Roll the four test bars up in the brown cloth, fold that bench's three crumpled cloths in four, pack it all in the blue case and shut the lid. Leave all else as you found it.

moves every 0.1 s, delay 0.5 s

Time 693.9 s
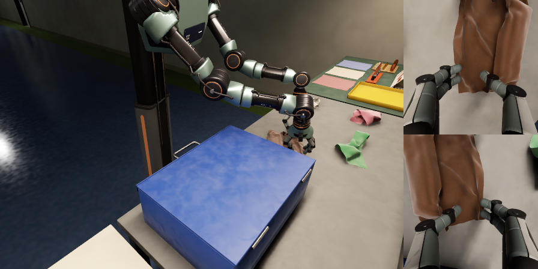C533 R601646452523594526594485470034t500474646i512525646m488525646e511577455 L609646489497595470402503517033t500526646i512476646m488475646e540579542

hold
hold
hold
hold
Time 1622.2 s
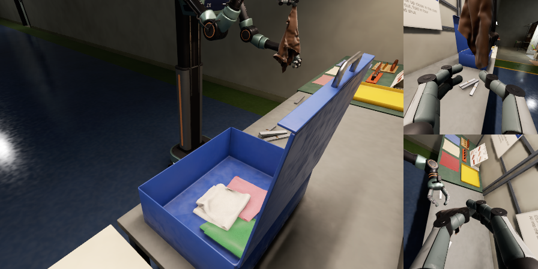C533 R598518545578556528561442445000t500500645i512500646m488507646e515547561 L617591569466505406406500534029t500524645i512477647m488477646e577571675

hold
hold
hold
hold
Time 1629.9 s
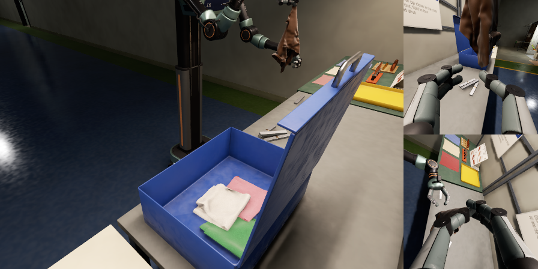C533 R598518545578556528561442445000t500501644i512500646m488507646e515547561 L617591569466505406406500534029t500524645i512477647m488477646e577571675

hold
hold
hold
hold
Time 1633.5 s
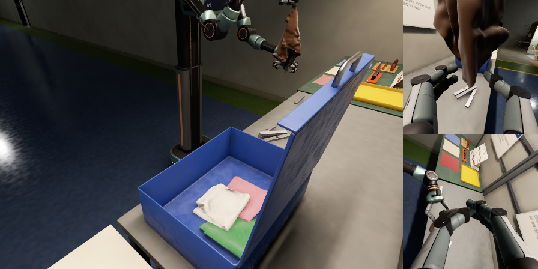C533 R598518545578556528561442445000t500501644i512500646m488507646e515547561 L605591552466505406406500534047t500533645i512469646m488468646e571568663

hold
hold
hold
hold
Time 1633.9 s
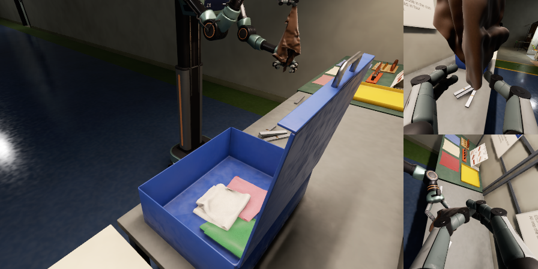C533 R598518545578556528561442445000t500501644i512500646m488507646e515547561 L605591552466505406406500534047t500533645i512469646m488468646e571568663

Lt500497500i500503500m500503500
L499498501t500495500i500504500m500505500
L498498501i500504500
Lt500495500i500504500m500505500
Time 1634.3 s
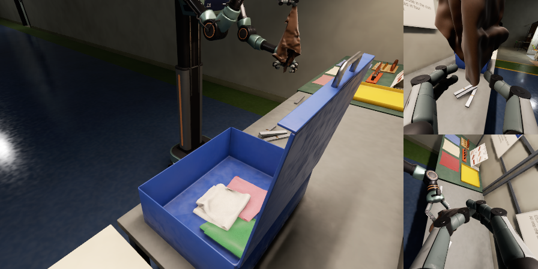C533 R598518545578556528561442445000t500501644i512500646m488507646e515547561 L605592552466505406406500534047t500533645i512469646m488468646e571568663

L497498501t500495500i500504500m500504500
Lt500495500i500504500m500504500
Lt500495500i500504500m500504500
L498499501t500495500i500504500m500504500
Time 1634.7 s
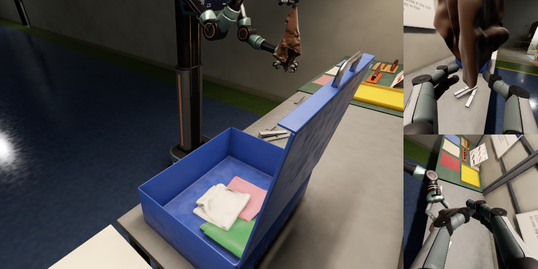C533 R598518545578556528561442445000t500501644i512500646m488507646e515547561 L605591552466505406406500534040t500529645i512472646m488472646e571568663

Lt500495500i500504500m500504500
Lt500495500i500504500m500504500
Lt500495500i500504500m500504500
Lt500495500i500504500m500504500
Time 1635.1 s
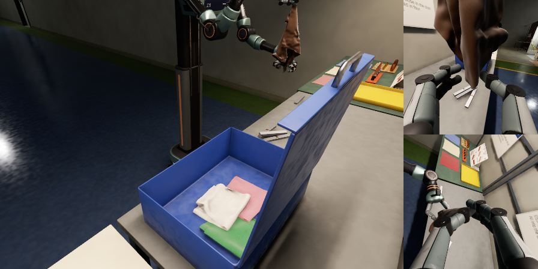C533 R598518545578556528561442445000t500501644i512500646m488507646e515547561 L605591552466505406406500534031t500524645i512476646m488476646e571569663

Lt500495500i500504500m500504500
Lt500495500i500504500m500504500
Lt500495500i500504500m500504500
Lt500495500i500504500m500504500
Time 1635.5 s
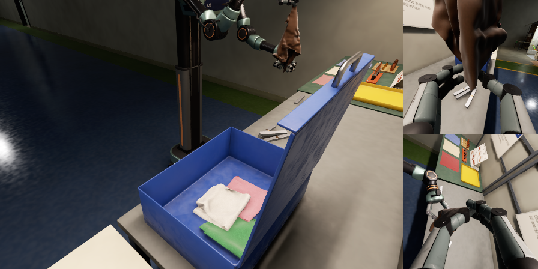C533 R598518545578556528561442445000t500501644i512500646m488507646e515547561 L604591552466505406406500534019t500517645i512481646m488481646e570569663

Lt500495500i500504500m500504500
Lt500495500i500504500m500504500
Li500504500m500504500
Lt500495500i500504500m500504500
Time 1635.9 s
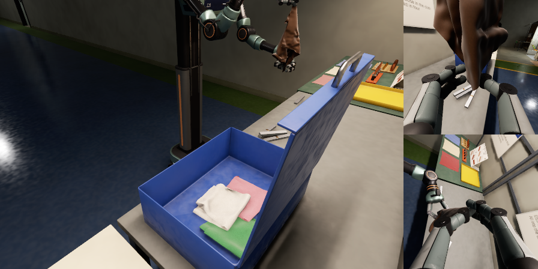C533 R598518545578556528561442445000t500501644i512500646m488507646e515547561 L604591552466505406406500534009t500511645i512485646m488486646e570569663

Lt500495500i500504500m500504500
Li500504500m500505500
Li500505500m500505500
Li500506499m500506499
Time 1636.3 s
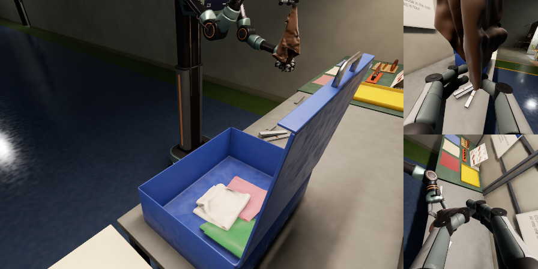C533 R598518545578556528561442445000t500501644i512500646m488507646e515547561 L604591552466505406406500534000t500506645i512490646m488490646e570569663

Lt500498499i500507499m500507499
Li500507499
Lt500494497i500504498m500504498
Lt500482490i500513493m500513493
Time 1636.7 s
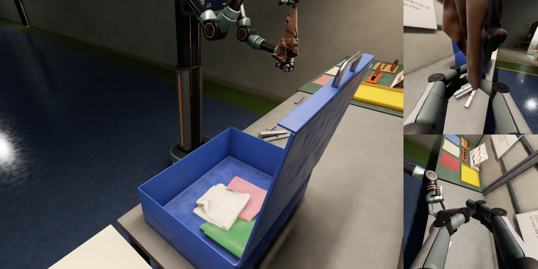C533 R598518545578556528561442445000t500501644i512500646m488507646e515547561 L604591552466505406406500534000t500504646i512492647m488493647e570569663

Lt500471482i500521488m500521488
Lt500468478i500525485m500526485
Lt500470479
Lm500523486
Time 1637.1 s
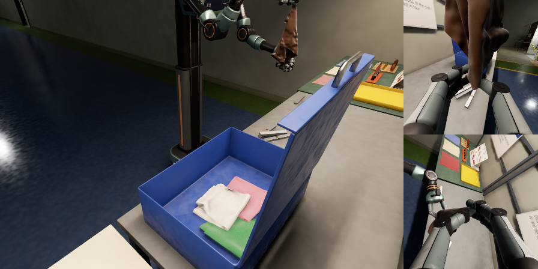C533 R598518545578556528561442445000t500501644i512500646m488507646e515547561 L604591552466505406406500534000t500505647i512495648m488495648e570569663

hold
R498501499 L502495503501500499500
R497505495 L506490505503499499500
R496509493 L510486507504499499500
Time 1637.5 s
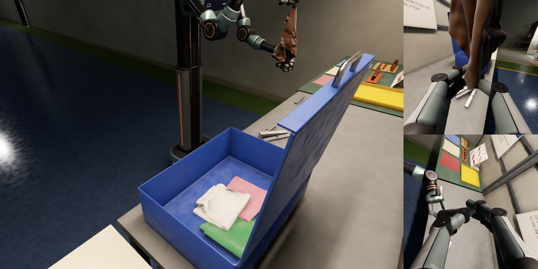C533 R598518545578556528561442445000t500501644i512500646m488507646e515547561 L604591552466505406406500534000t500501645i512495647m488498646e570569663

R495511492 L512484508505499498500
R495511491 L513484509505499498500
R496510492 L512485508505499498500
R496510492 L512485508505499498500
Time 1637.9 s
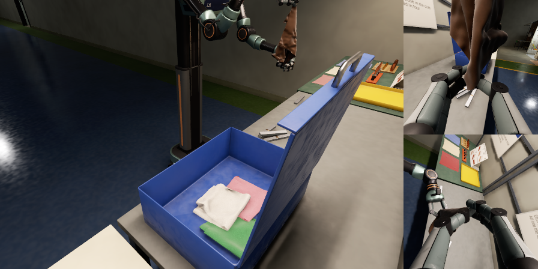C533 R598519544578556528561442445000t500501644i512500646m488507646e514547561 L606590553466508406406500534000t500501645i512495647m488498646e570569664

R496510492 L512484508505499498500
R496510492 L512484508505500498500
R496510492 L511485508505500499500
R495511492 L512484507505499498500t500472480
